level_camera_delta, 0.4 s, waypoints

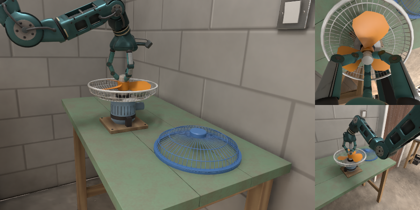R -121 141 862, 0 100 0, -41 0 -91, 28, tips 0 -22 152, 19 11 152, -19 11 152. Base. Camera 336, 1 28 96, 100 -5 0

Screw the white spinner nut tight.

R501500500500432500512t500493500i506503499m494503500
